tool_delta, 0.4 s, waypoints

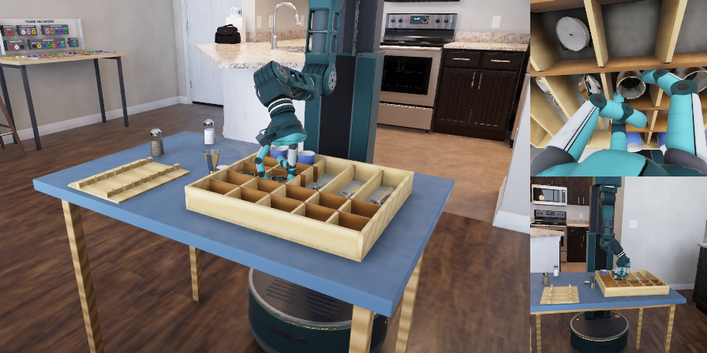R 54 365 933, 5 100 0, -40 2 92, 47, tips 0 30 107, 40 23 153, -16 9 162. Base. Camera 415, 0 36 93, 100 -1 0

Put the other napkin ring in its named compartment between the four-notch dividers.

R500501500500500500498t500500499i502501500m502499500
